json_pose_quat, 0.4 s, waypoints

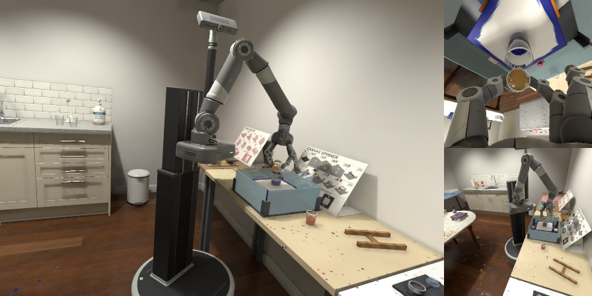R 396 182 209, 9 -38 -92, 98 19 2, 35, tips 0 -31 175, 30 100 174, 0 28 178, -30 94 176. Base. Camera 797 -1028 516, -51 83 -20, 84 54 10
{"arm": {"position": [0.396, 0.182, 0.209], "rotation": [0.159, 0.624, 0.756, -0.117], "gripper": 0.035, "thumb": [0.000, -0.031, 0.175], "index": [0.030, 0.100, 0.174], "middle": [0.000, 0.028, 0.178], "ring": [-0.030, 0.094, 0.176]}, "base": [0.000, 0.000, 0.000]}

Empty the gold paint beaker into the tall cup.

{"arm": {"position": [0.396, 0.189, 0.208], "rotation": [0.267, 0.596, 0.729, -0.205], "gripper": 0.020, "thumb": [0.000, -0.016, 0.172], "index": [0.030, 0.100, 0.175], "middle": [0.000, 0.006, 0.170]}}
